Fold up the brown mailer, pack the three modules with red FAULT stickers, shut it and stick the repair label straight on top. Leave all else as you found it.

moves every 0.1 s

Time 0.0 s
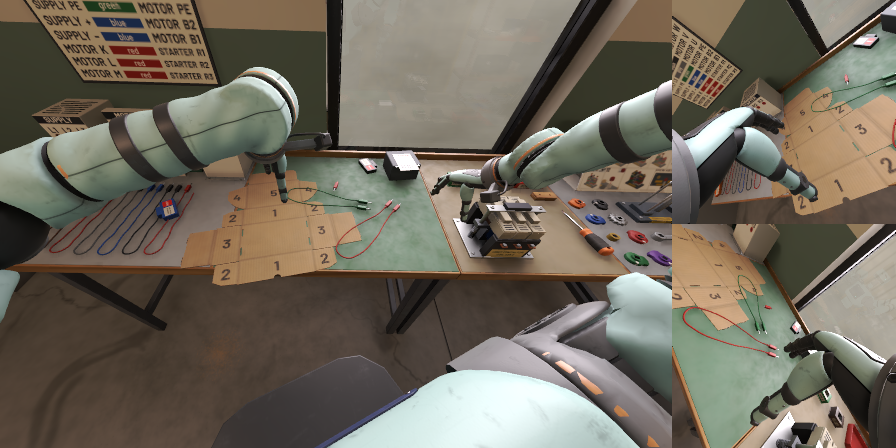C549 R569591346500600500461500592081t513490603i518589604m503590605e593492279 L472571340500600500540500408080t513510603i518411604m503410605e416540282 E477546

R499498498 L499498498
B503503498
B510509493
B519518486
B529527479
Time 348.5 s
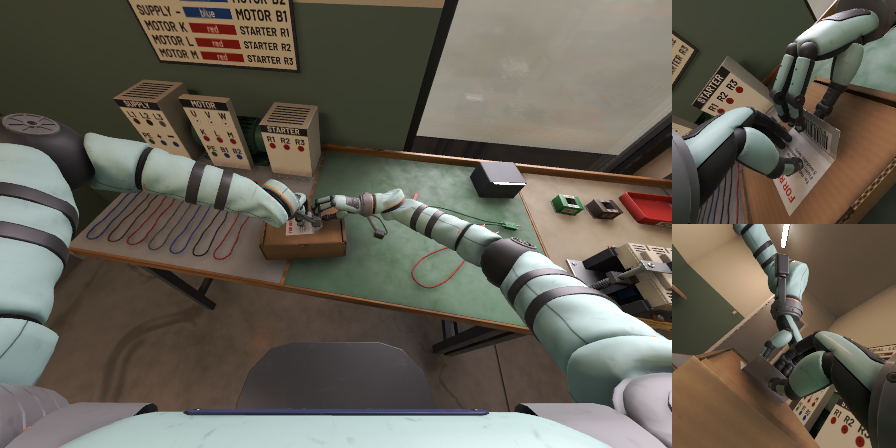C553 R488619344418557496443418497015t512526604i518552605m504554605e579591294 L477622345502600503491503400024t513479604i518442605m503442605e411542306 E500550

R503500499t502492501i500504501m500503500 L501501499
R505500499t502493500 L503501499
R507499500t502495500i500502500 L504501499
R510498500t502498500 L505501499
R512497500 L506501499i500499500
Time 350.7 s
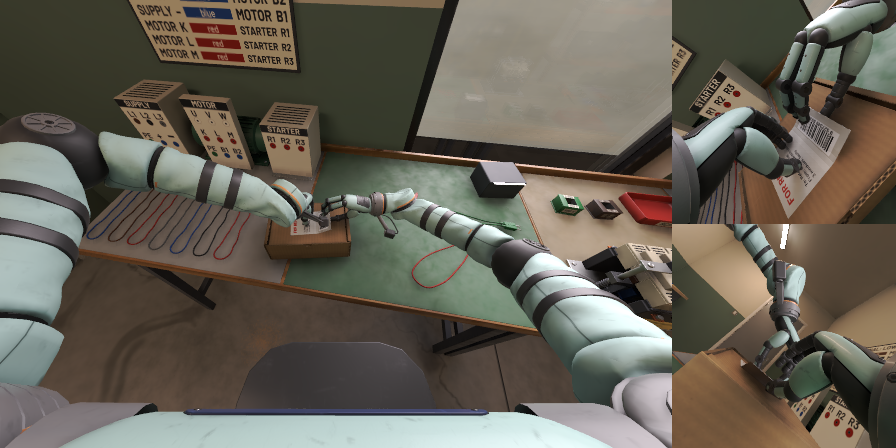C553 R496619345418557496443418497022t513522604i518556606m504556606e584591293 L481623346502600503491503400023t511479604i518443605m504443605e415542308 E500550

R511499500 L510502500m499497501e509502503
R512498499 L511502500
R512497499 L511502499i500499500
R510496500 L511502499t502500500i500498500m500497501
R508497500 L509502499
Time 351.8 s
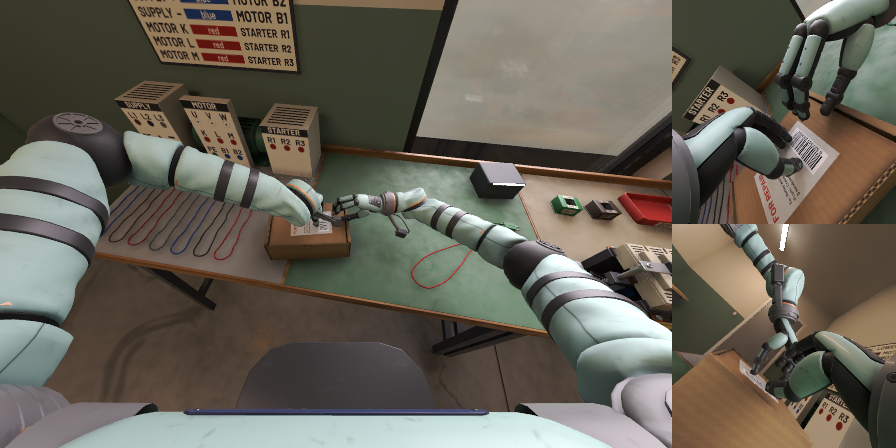C553 R503618345418557496443418497022t513522604i518556606m504556606e588589292 L487623346502600503490503401025t513479604i518442605m503442605e420543310 E500550

R519487500 L515502500i500499501
R527485500 L517502497t501499500
R531486501t500499500i500501500m500501500 L514502493t501495499i500502500m500501500
R535489501499502499500 L506502489t500491498i500505499m500503499
R539493501497505497500t500498500i500502500m500502500 L496502486t499501500i501501500m500501500
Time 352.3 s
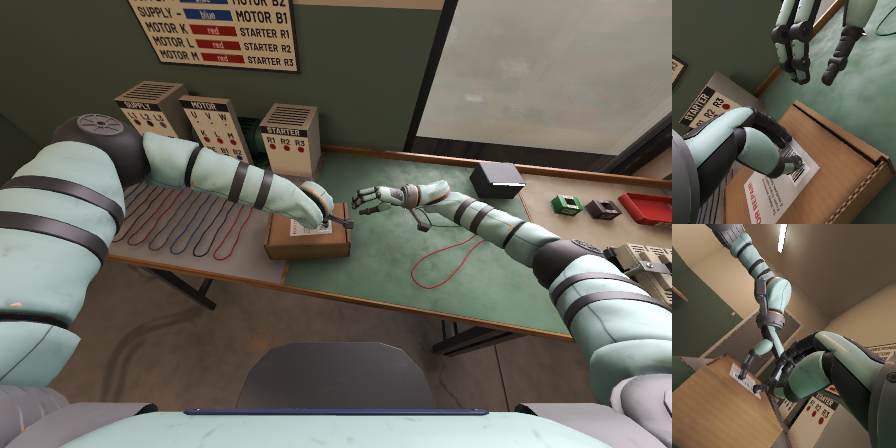C553 R518612346418558497442418499023t513521604i518557606m504557606e598584289 L493623344502600503490503401020t514475604i517442605m503442605e425544311 E500550

R544494501494510495500 L484501489
R548494501492515493500t500498500i500502500m500502500 L475501493e481496495
R551494501491520491500 L470501496
R555495502489523490500t500498500i500502500m500502500 L467501497
R556495502488525489500 L465501498i499499500
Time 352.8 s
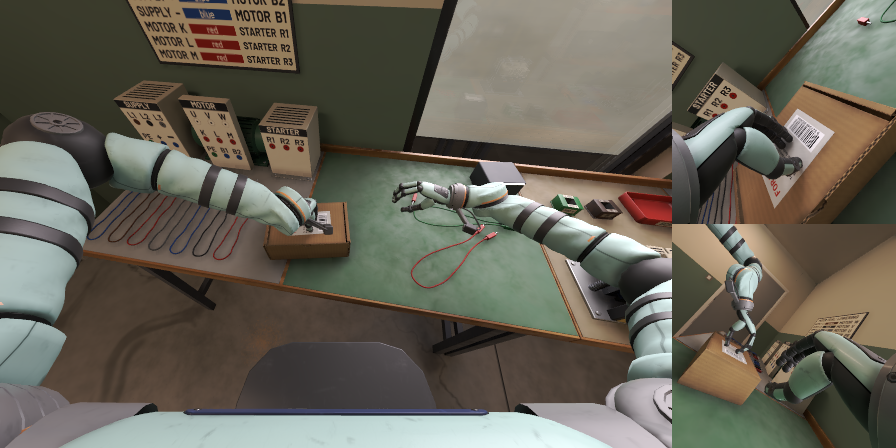C553 R546610348429570511436430530027t513519604i518559606m504559606e618574274 L481623341502600503490503401023t513479604i518443605m503443605e414542307 E500550

R556496503487526488500t500498500i500502500m500502500 L465501498t500501500i499500500
R555496503487526488500 L470500498t500497500i499503500m500501500
R554496503487525489500t500498500i500502500m500502500 L477498498t500492499i500506499m500502500
R550496503489523490500 L485488499t501485496i500510497m500505499e489486493
R547498503490520490500 L491478499t501483494i500511496m500506498
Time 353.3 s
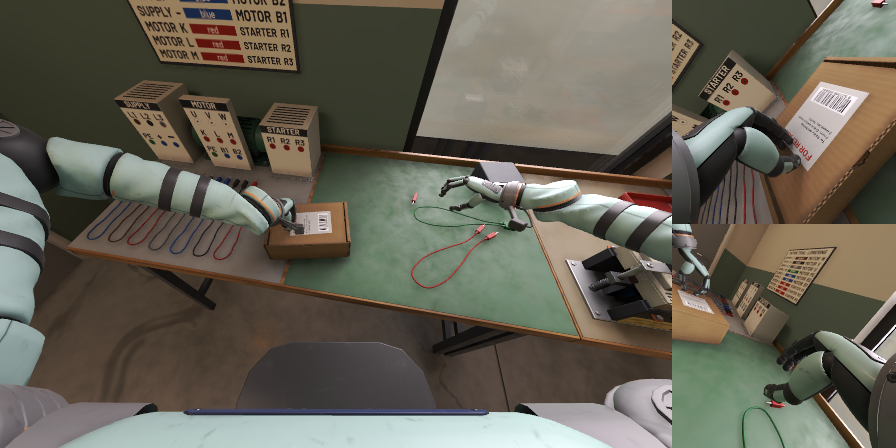C553 R575609350451585520447453570032t512517604i518561606m504561606e630554261 L469622341502600502490503401017t513475604i518446605m503444605e403539302 E500550

R547502502490519490500t500499500i500501500 L490476498500501500500t501491497i500505498m500503499
R547505502491519491500t500498500i500501500m500501500 L486479497500502500500t500506502i500495502m500497501
R546508503491519491500 L478481495500505501500t499517505i500487504m500492502
R546512503491518491500i500502500m500502500 L471482494499508501500t499515504i500490503m500495502
R545516503491518491500i500501500 L467484493499509501500t499514502i500489501m500492501
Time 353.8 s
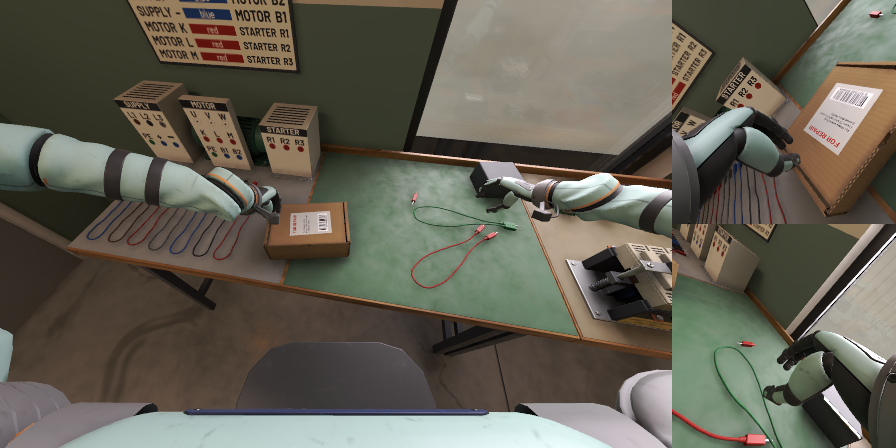C553 R604614352476596517474477594035t512515604i518563606m504563606e630541260 L458610339501600502483502402020t513476604i518444606m503442605e392530293 E500550

R545519503491518491500t500499500i500502500 L465485492499510501500t500504500i500498500m500499500
R543519503491517491500 L465486492499511501500t500506500i500494500m500495500e477485468
R540519503492516492500t500498500m500501500 L467488492499511500500t500501500i500500499m500500499
R536518503493514492500 L474490494499509500500t500506500i500494500m500494500
R532517503493512493500i500501500m500502500 L480492495499506501500t500507500i500494500m500494500
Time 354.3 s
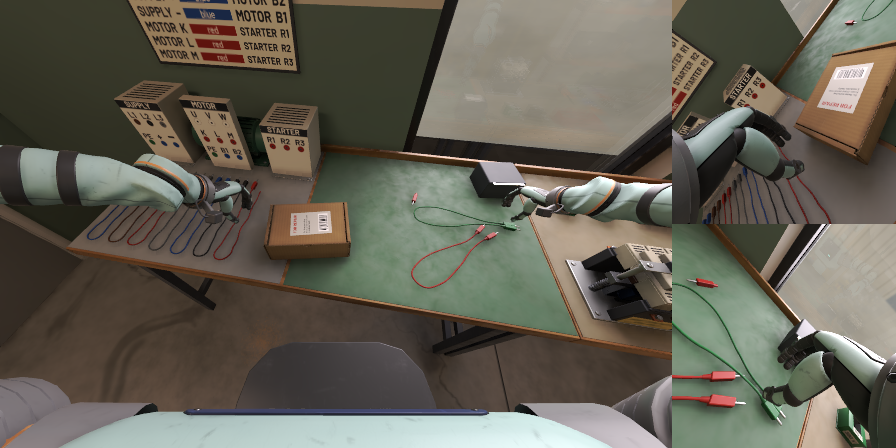C553 R628625353493600506502494600038t512514604i518565606m504565606e625537271 L441604336501600501464501407032t513483604i518438605m503438605e380524276 E500550

R526512503494510494500 L489495497500503501500m500494500
R519509502496508495500
R510505501498504497500
hold
hold
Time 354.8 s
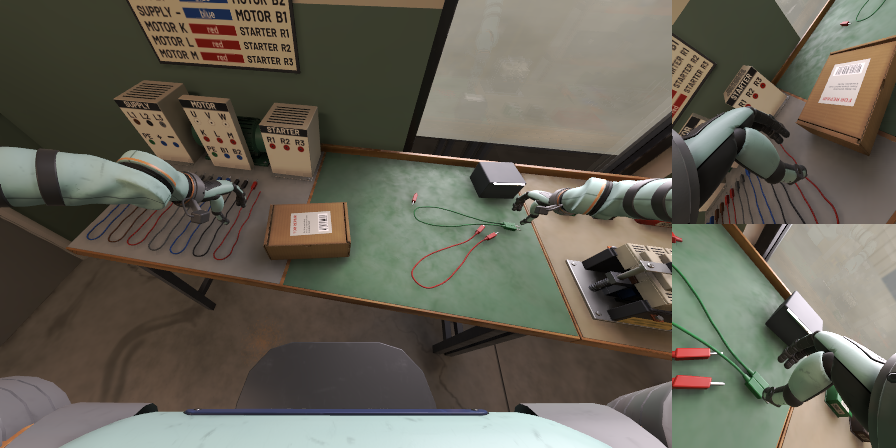C553 R637630354500600500514500599040t512513604i518566606m504566606e621538277 L439603335500600500462500408044t513489604i518432605m503432605e378523273 E500550

R499498499
hold
hold
hold
R498498499
hold
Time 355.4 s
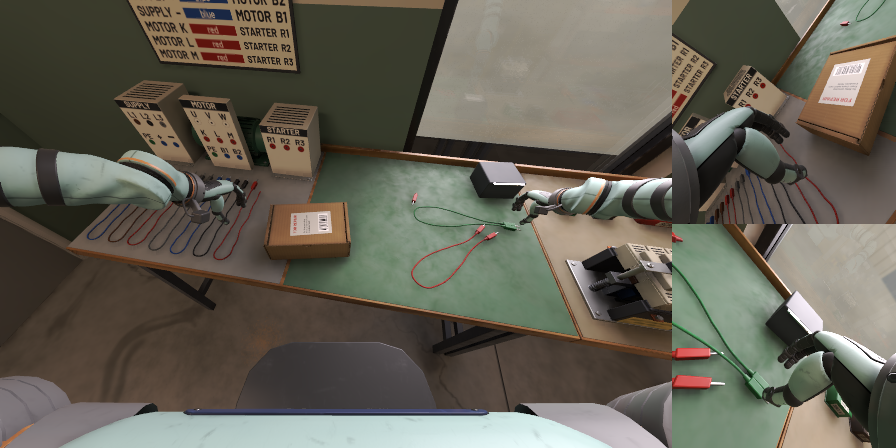C553 R637630354500600500514500599040t512513604i518566606m504566606e621537277 L439603335500600500462500408044t513489604i518432605m503432605e379523273 E500550

R499498499
hold
hold
R500509499500502500500i500499500m500499500
R501519499500503500500t501501500
R501521499500502500500t501505499i500496499m500497499
